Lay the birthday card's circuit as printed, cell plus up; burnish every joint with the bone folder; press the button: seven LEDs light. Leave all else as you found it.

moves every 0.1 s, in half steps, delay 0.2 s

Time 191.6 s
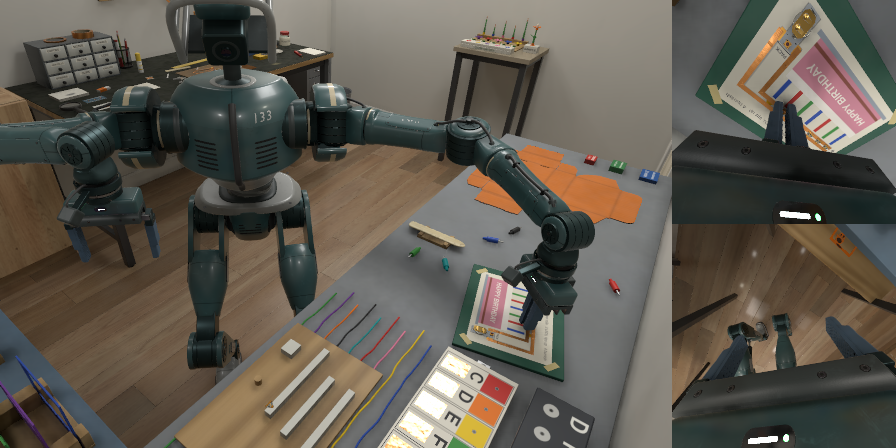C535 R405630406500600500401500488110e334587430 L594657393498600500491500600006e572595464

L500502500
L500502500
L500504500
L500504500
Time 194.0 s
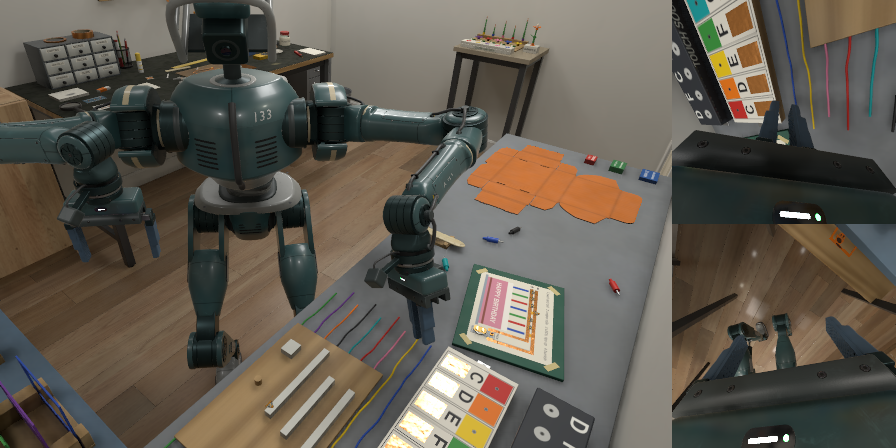C535 R405630406500600500401500488110e334587430 L537645373521591464462542582015e566587455

L402500464484482490500
L402500464484482490500
L403502465486484488500e402498432
L400500465487484487500e392498438
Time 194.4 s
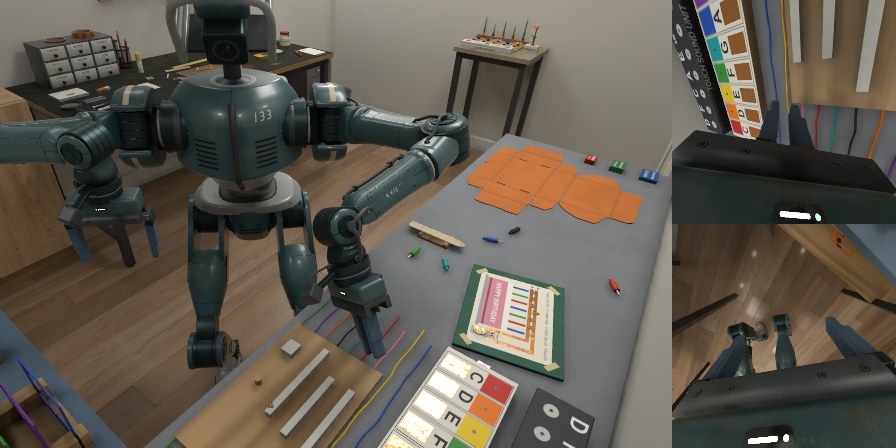C535 R405629406500600500401500488110e334587430 L516645365533584457456554572015e551585440

L400500465487484487500e385506446
L401502466486484488500e377514452
L406504465486484486500
L414508469487486487500
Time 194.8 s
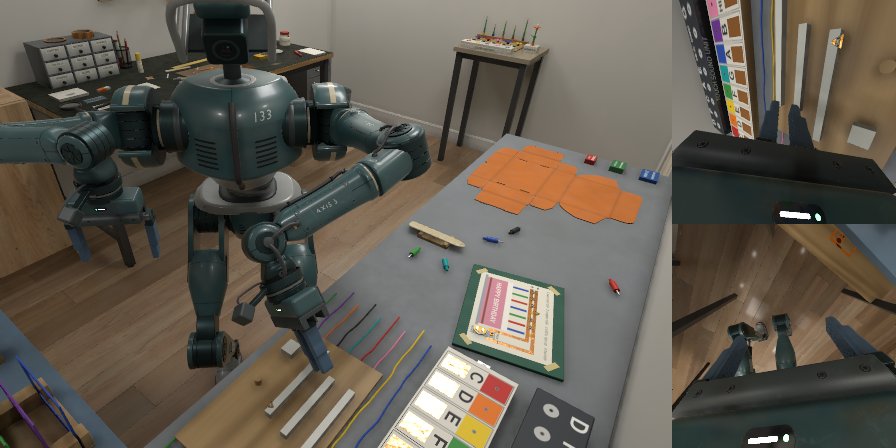C535 R405630406500600500401500488110e334587430 L495646358545576454453565560015e528586426

L426516475488488489500
L451520483491490492500
L473520491494492492500
L492514496
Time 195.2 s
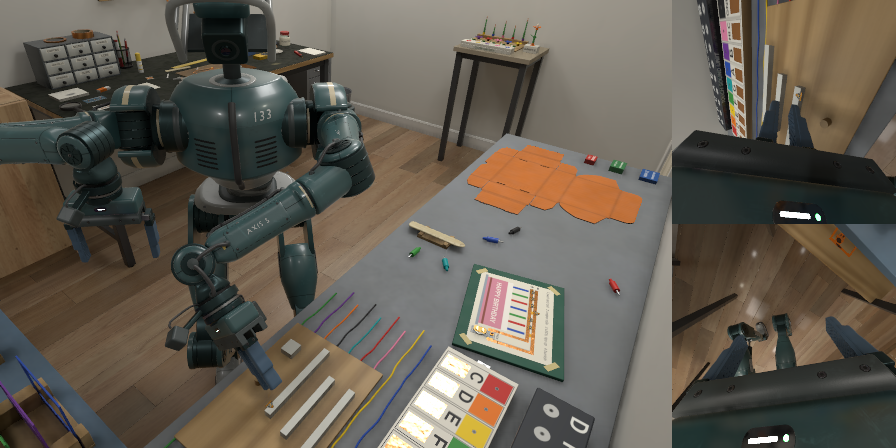C535 R405630406500600500401500488110e334587430 L477647351557567453453574548015e503591421

L497506500
hold
hold
hold
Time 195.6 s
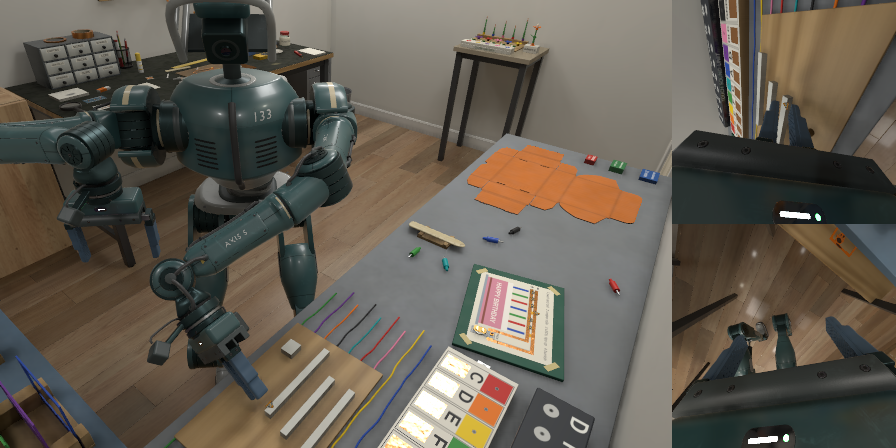C535 R405629406500600500401500488110e334587430 L474650350561564453454577545015e496595421

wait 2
L506510498
L513518497
L516518495
L512512496500498500500
L509508495
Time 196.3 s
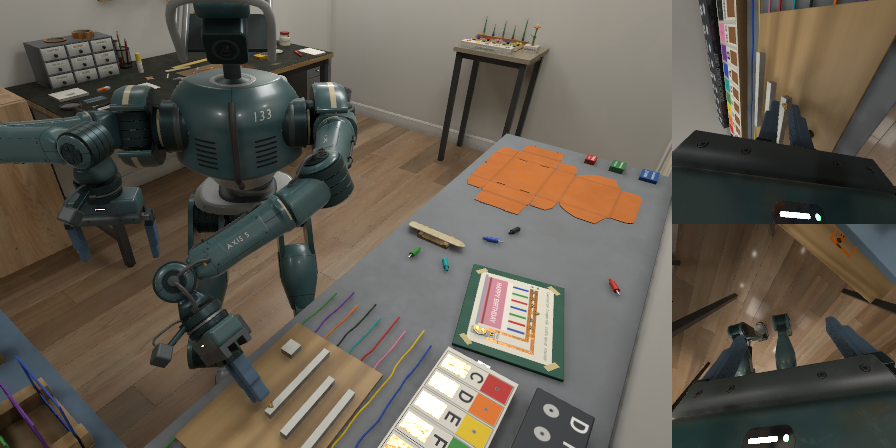C535 R405630406500600500401500488110e334587430 L475652350561564453454577545015e497596421

L507504497
hold
L502500499
hold
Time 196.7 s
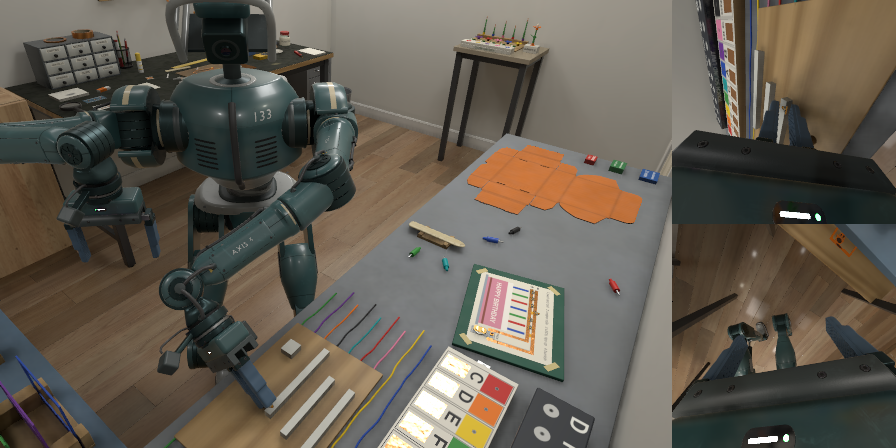C535 R405630406500600500401500488110e334587430 L477654349561564454454577544015e498597420

hold
L498498501
hold
L500496500
L500494500
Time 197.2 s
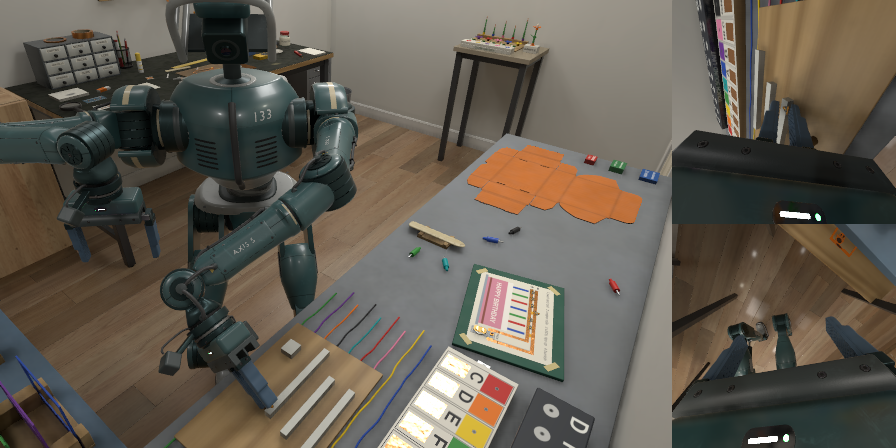C535 R405630406500600500401500488110e334587430 L477654349561564454454577544015e498597420

L500492500
L500488500
L500478500
L504468502500502500493
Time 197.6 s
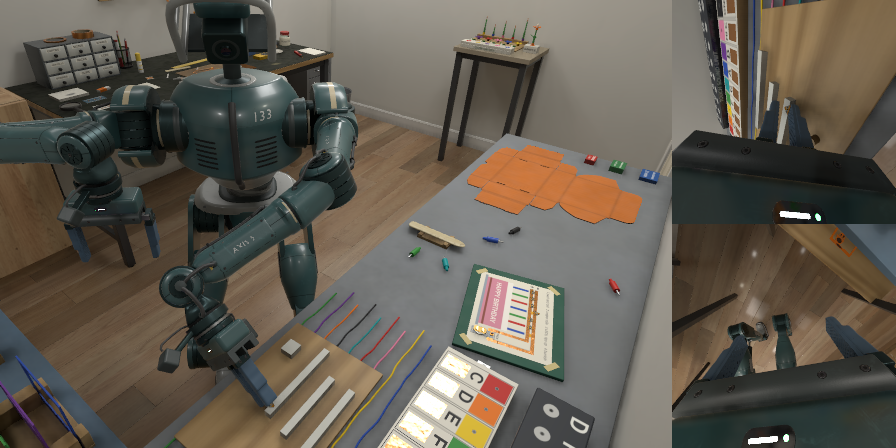C535 R405629406500600500401500488110e334587430 L477652349561564454454577544015e498597420

L529468507503508503500e548464502
L558476515506512508500e586456508
L584488522508516509500
L595496526509518511500
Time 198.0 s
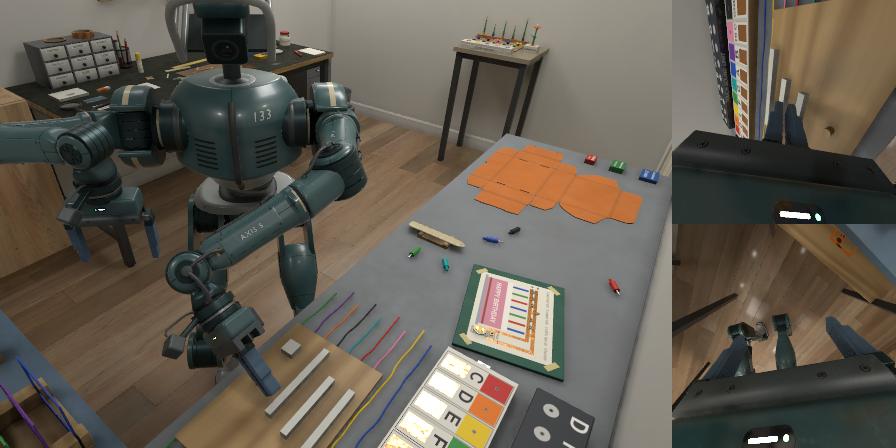C535 R405630406500600500401500488110e334587430 L481646350559565452454576547006e503592421

L602498528509518511500
L603500530510518510500e621480552
L603500530510518510500
L603500530510518510500
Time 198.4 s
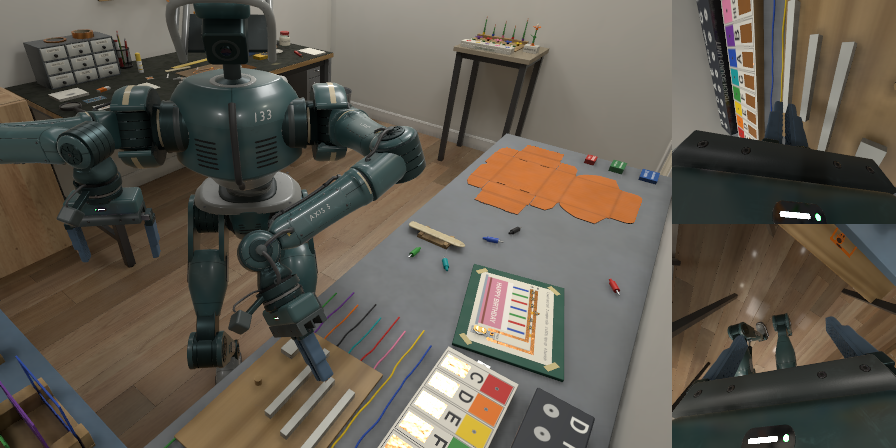C535 R405629406500600500401500488110e334587430 L501645355547572449456569557006e529586426

L603500530510518510500
L603500530512518508500
L605500529511518507500e575500578
L605500529511518507500
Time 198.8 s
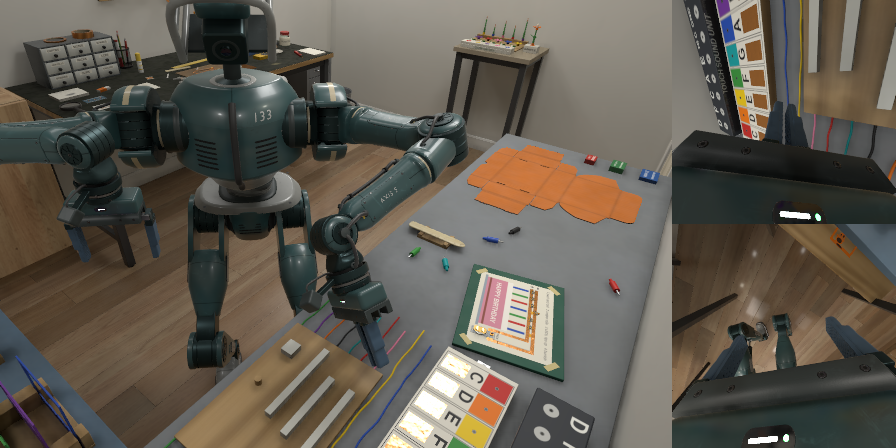C535 R405630406500600500401500488110e334587430 L523645362534579450460561568006e552585440

L603500530511518507500
L605498529512518508500
L603498530512518508500
L603500530511518507500
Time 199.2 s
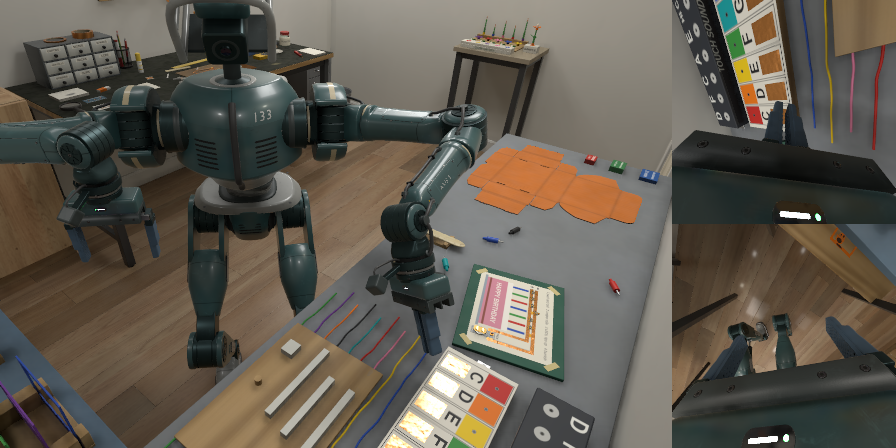C535 R405630406500600500401500488110e334587430 L545645368523585452467553578006e567586457

L606502530512518506500e523512548
L605500529514520504500e516506539
L603500530514520504500e510504525
L602504531514520504500
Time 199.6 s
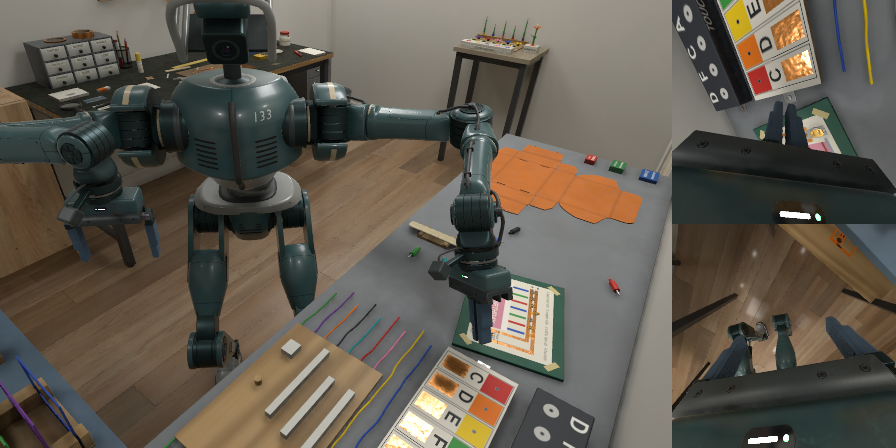C535 R405629406500600500401500488110e334587430 L567645374513590458475544586006e574590470

L592512526511518504500
L576522521511518504500
L548528512510514502500
L525528508507510499500
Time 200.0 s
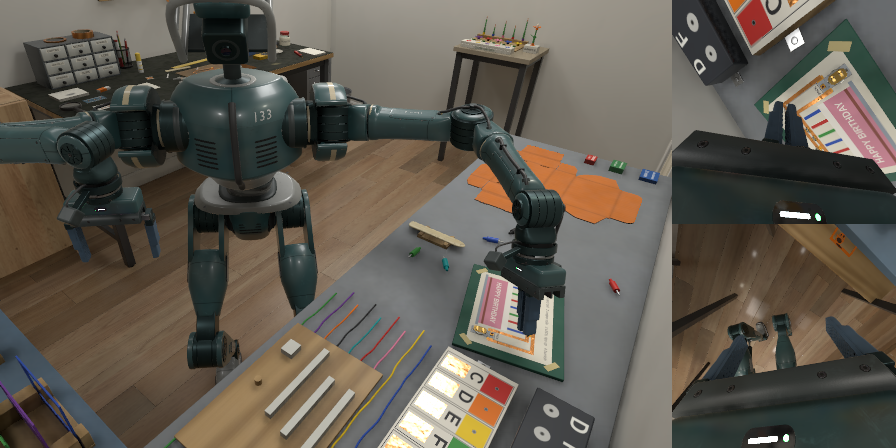C535 R405629406500600500401500488110e334587430 L588647380504594465486535592006e575591473

L508518504
hold
L502500499500500500500
hold
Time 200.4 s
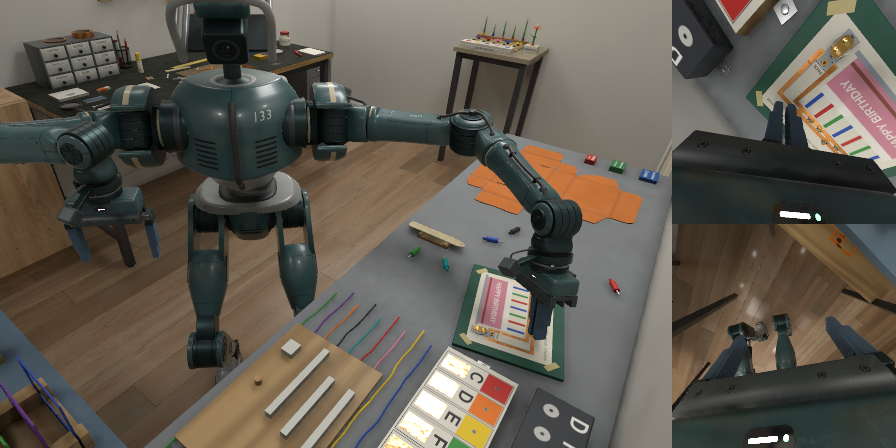C535 R405629406500600500401500488110e334587430 L593652382501595469491531595006e575594471

hold
hold
hold
hold
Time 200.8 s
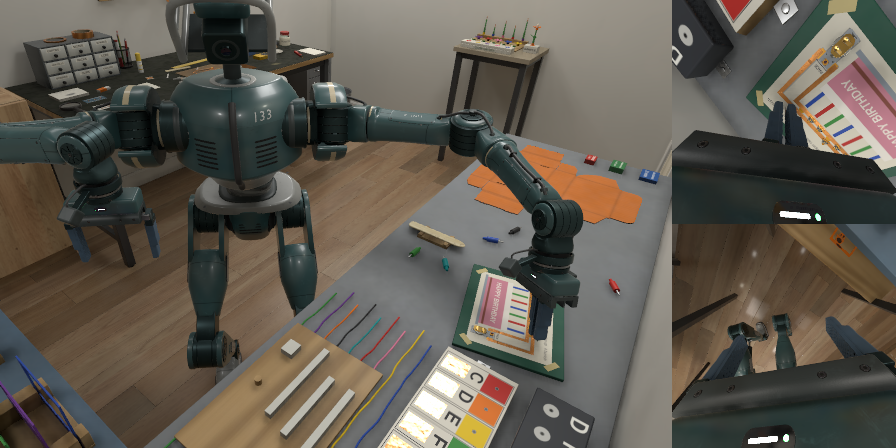C535 R405629406500600500401500488110e334587430 L593652382501595469491531595006e575594471

hold
hold
hold
hold
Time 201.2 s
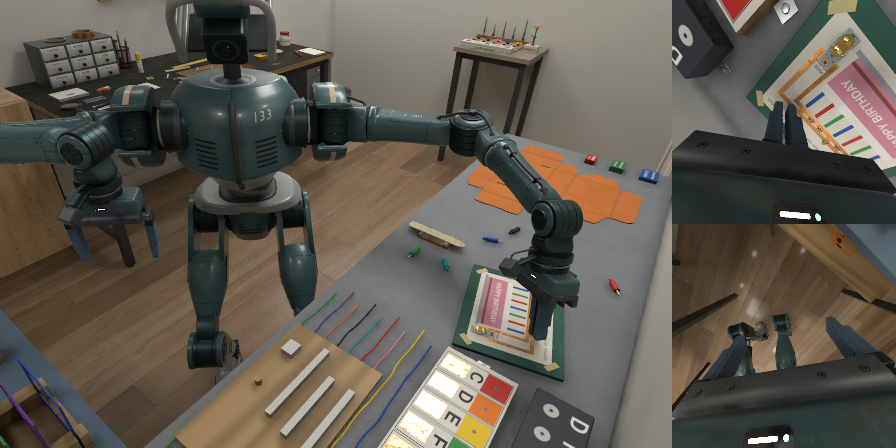C535 R405629406500600500401500488110e334587430 L593652382501595469491531595006e575594471

hold
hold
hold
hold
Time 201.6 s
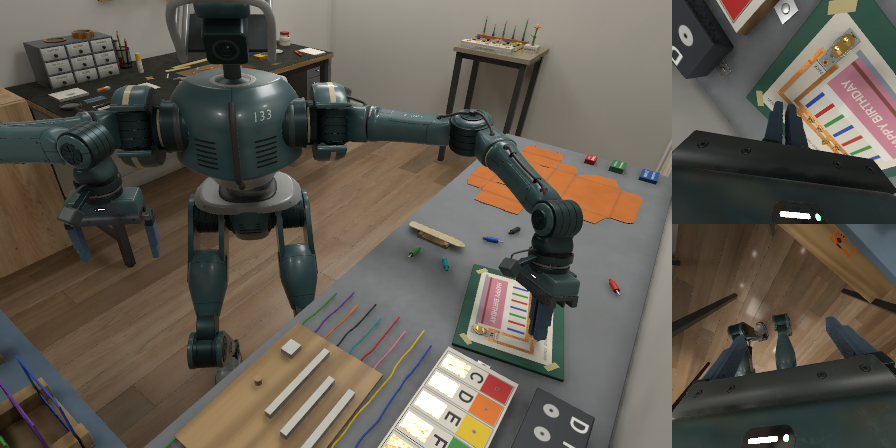C535 R405630406500600500401500488110e334587430 L593652382501595469491531595006e575594471

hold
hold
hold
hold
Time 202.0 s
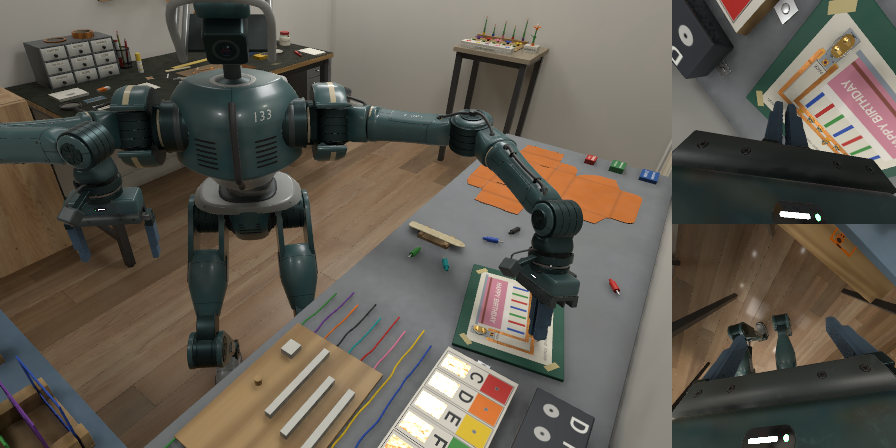C535 R405630406500600500401500488110e334587430 L593652382501595469491531595006e575594471

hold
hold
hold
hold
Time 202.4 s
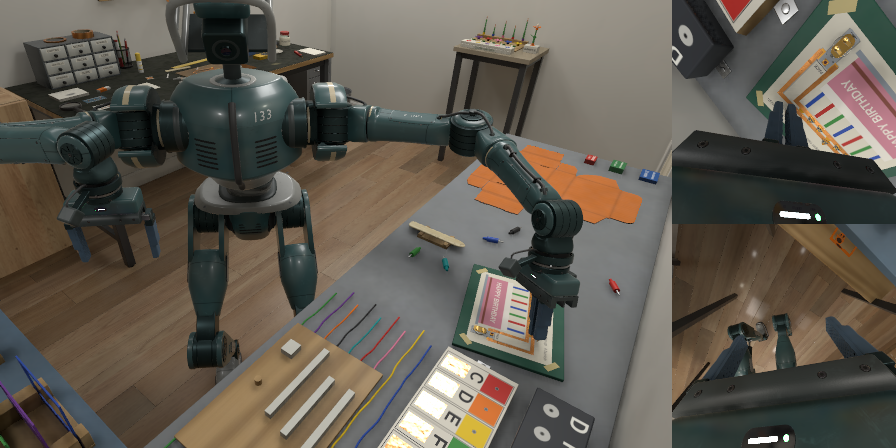C535 R405630406500600500401500488110e334587430 L593652382501595469491531595006e575594471

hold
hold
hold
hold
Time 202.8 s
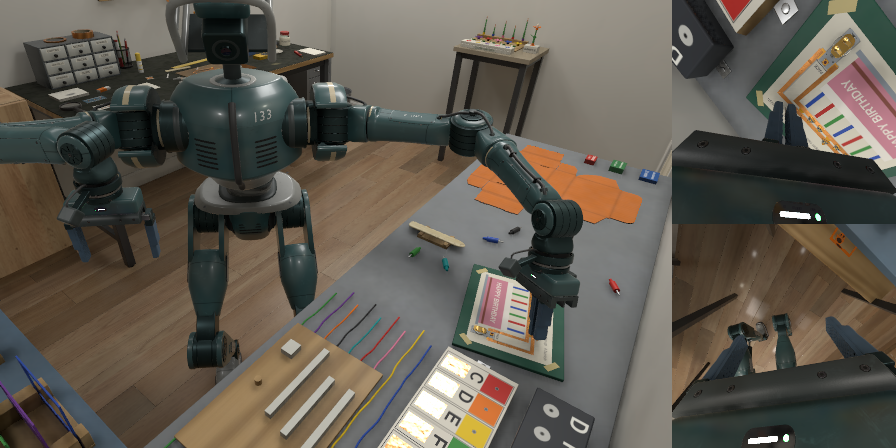C535 R405630406500600500401500488110e334587430 L593652382501595469491531595006e575594471

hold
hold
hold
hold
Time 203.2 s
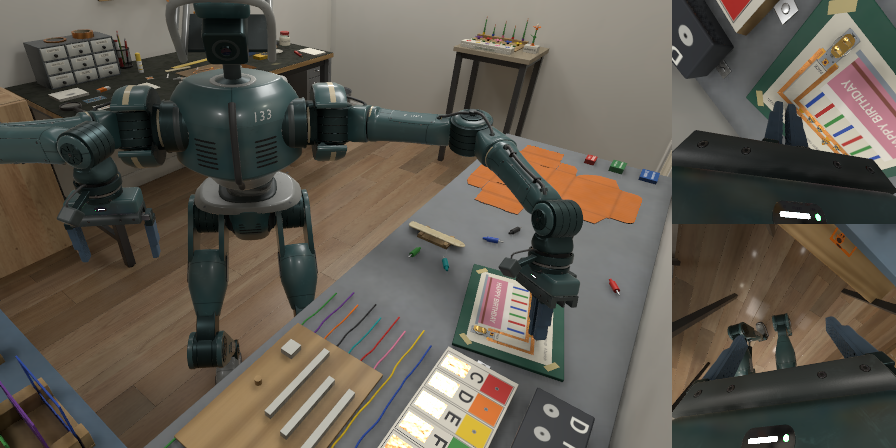C535 R405630406500600500401500488110e334587430 L593652382501595469491531595006e575594471

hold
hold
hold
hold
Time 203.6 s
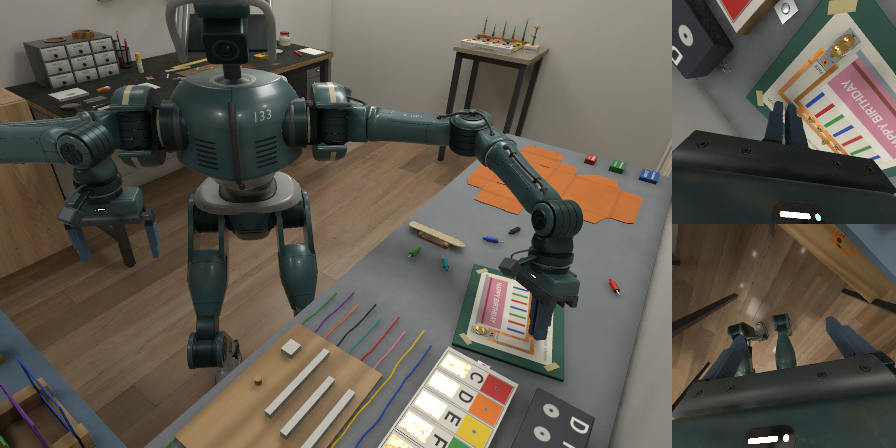C535 R405630406500600500401500488110e334587430 L593652382501595469491531595006e575594471

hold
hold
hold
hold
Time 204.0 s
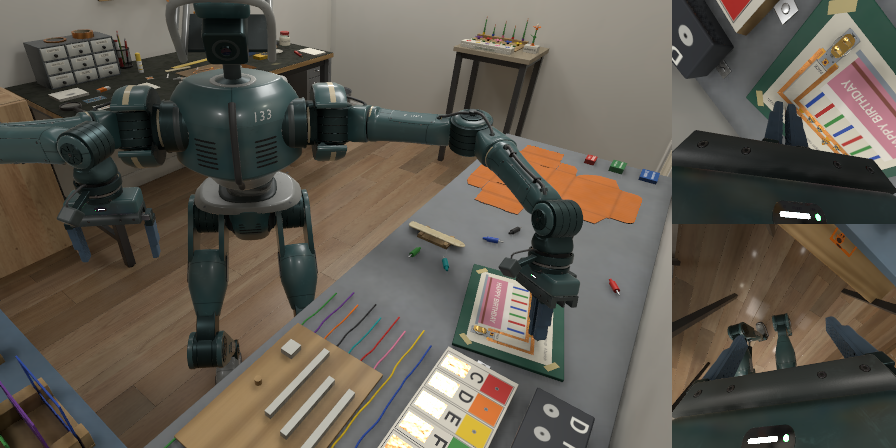C535 R405630406500600500401500488110e334587430 L593652382501595469491531595006e575594471

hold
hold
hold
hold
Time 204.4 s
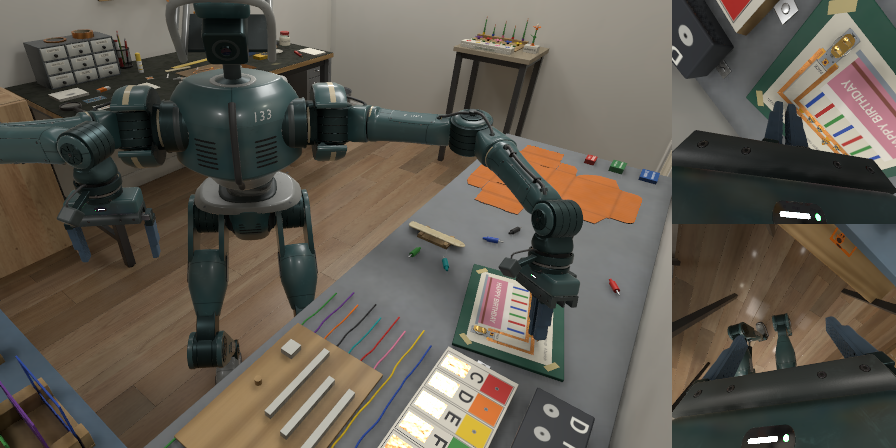C535 R405630406500600500401500488110e334587430 L593652382501595469491531595006e575594471

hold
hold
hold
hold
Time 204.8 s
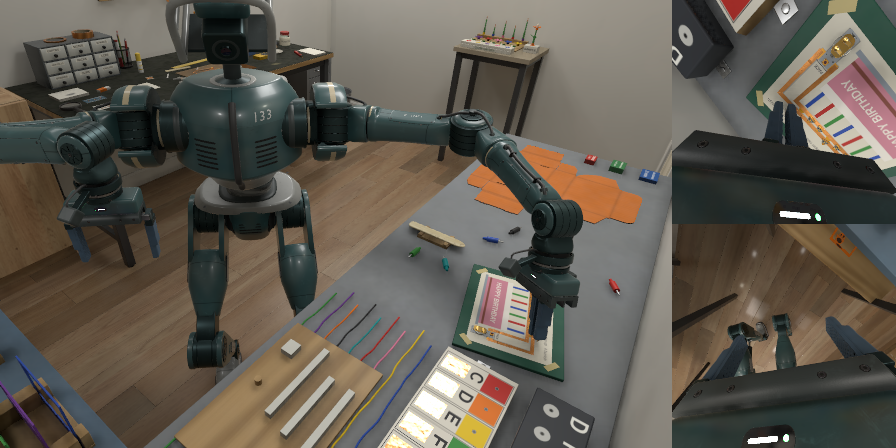C535 R405630406500600500401500488110e334587430 L593652382501595469491531595006e575594471

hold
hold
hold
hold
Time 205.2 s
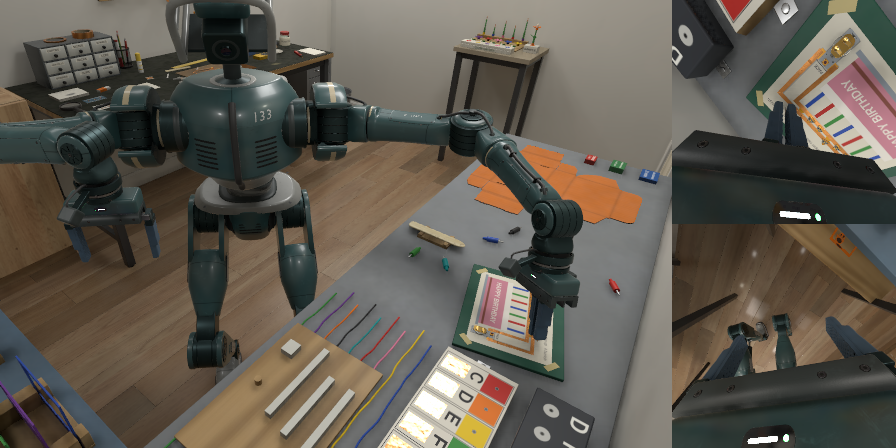C535 R405630406500600500401500488110e334587430 L593652382501595469491531595006e575594471

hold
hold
L498510504503500500500
L497518505506500501500
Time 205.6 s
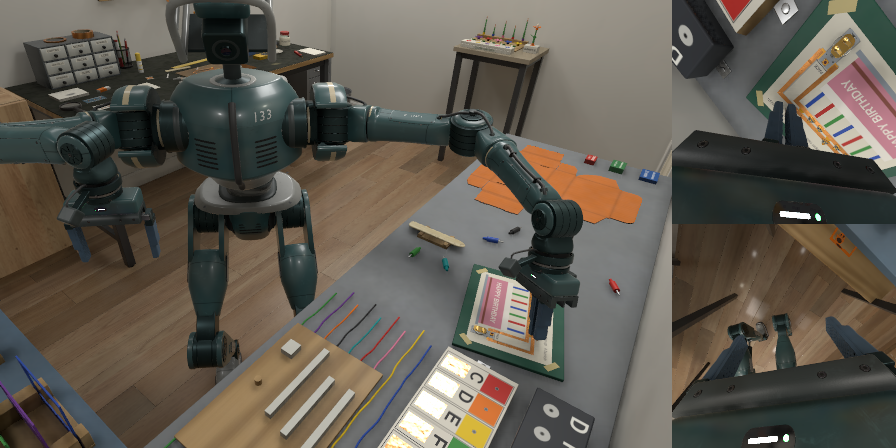C535 R405630406500600500401500488110e334587430 L593652382501595469491531595006e575594471

L496518508511500501500
L496512508516500500500
L496508511520500502500
L497508512522500502500
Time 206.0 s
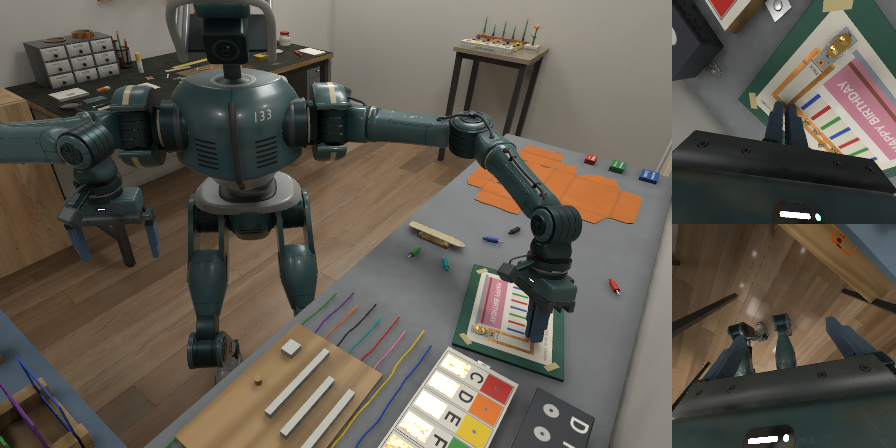C535 R405629406500600500401500488110e334587430 L592655383501597474491526596006e574594470

L498504514522500502500
L497500512520500502500
L497500512516500500500
L498500510511500501500
